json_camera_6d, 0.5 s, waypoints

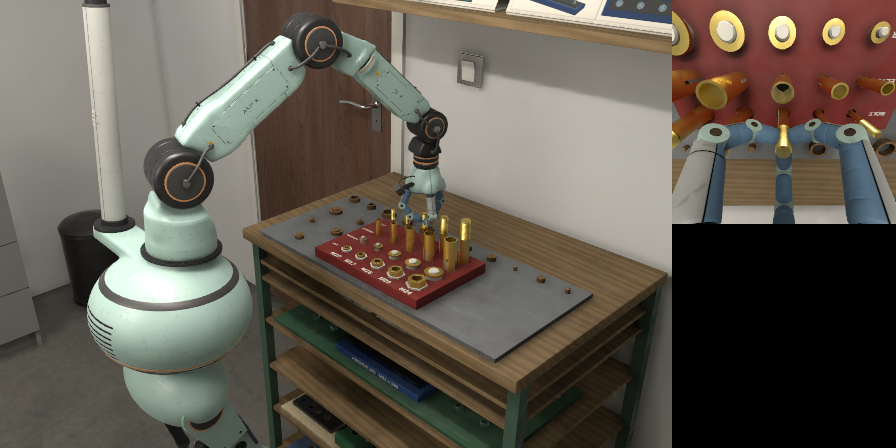R 215 -4 1737, 3 89 45, -19 -43 88, 12, tips 0 -14 131, 12 6 132, -12 7 132. Base. Camera 1681, -3 -90 -44
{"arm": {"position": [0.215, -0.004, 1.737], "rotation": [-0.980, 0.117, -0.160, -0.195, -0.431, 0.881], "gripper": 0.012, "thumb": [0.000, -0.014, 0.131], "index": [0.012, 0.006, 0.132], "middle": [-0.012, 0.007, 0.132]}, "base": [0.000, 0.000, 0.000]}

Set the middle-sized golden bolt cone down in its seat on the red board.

{"arm": {"position": [0.215, -0.004, 1.737], "rotation": [-0.980, 0.116, -0.160, -0.195, -0.431, 0.881], "gripper": 0.021, "thumb": [0.000, -0.018, 0.131], "index": [0.016, 0.008, 0.132], "middle": [-0.016, 0.009, 0.132]}, "base": [0.000, 0.000, 0.000]}
